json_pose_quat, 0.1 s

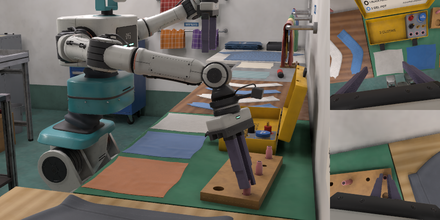R 640 -535 852, 31 -13 -94, -37 -93 1, 17. L 413 155 1092, 0 0 -100, 0 -100 0, 128. Base. Camera 740 -1544 1265, -28 93 -23, 96 28 -1
{"right": {"position": [0.640, -0.535, 0.852], "rotation": [0.036, 0.967, -0.185, 0.168], "gripper": 0.017}, "left": {"position": [0.413, 0.155, 1.092], "rotation": [0.000, 1.000, 0.001, 0.000], "gripper": 0.128}, "base": [0.000, 0.000, 0.000]}

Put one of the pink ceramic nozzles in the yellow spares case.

{"right": {"position": [0.640, -0.535, 0.860], "gripper": 0.011}}
